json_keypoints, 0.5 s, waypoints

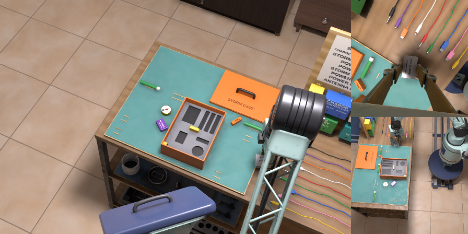R 661 -90 852, 7 -2 -100, -99 -16 -7, 53. Base. Camera -346 174 2612, 54 6 -84, 18 -98 4
{"arm": {"points": [652.3, -86.9, 971.9, 696.6, -84.0, 854.6, 624.8, -95.4, 849.8]}, "base": [0.0, 0.0, 0.000]}

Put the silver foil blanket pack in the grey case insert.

{"arm": {"points": [673.1, -29.0, 1025.1, 714.7, -19.2, 908.3, 654.5, -43.6, 903.0]}, "base": [0.0, -0.1, 0.000]}
